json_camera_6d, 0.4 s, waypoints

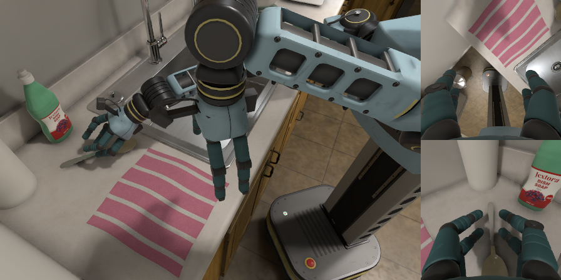R -304 11 708, -81 55 22, -34 -73 60, 26, tips 19 -21 131, 19 21 131, -19 22 131, -19 -21 131. L 14 24 442, 0 64 77, -29 -74 61, 112, tips 19 66 131, 19 -66 131, -19 -66 131, -19 66 131. Camera 775, 0 -64 -77
{"right": {"position": [-0.304, 0.011, 0.708], "rotation": [-0.486, -0.408, -0.773, -0.338, -0.728, 0.597], "gripper": 0.026, "thumb": [0.019, -0.021, 0.131], "index": [0.019, 0.021, 0.131], "middle": [-0.019, 0.022, 0.131], "ring": [-0.019, -0.021, 0.131]}, "left": {"position": [0.014, 0.024, 0.442], "rotation": [-0.958, 0.223, -0.179, -0.286, -0.738, 0.611], "gripper": 0.112, "thumb": [0.019, 0.066, 0.131], "index": [0.019, -0.066, 0.131], "middle": [-0.019, -0.066, 0.131], "ring": [-0.019, 0.066, 0.131]}}

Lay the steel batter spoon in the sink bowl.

{"right": {"position": [-0.300, 0.028, 0.735], "rotation": [-0.522, -0.371, -0.769, -0.366, -0.716, 0.594], "gripper": 0.026, "thumb": [0.019, -0.021, 0.131], "index": [0.019, 0.021, 0.132], "middle": [-0.019, 0.022, 0.132], "ring": [-0.019, -0.021, 0.132]}, "left": {"position": [0.014, 0.024, 0.442], "rotation": [-0.958, 0.223, -0.179, -0.286, -0.738, 0.611], "gripper": 0.112, "thumb": [0.019, 0.066, 0.131], "index": [0.019, -0.066, 0.131], "middle": [-0.019, -0.066, 0.131], "ring": [-0.019, 0.066, 0.131]}}
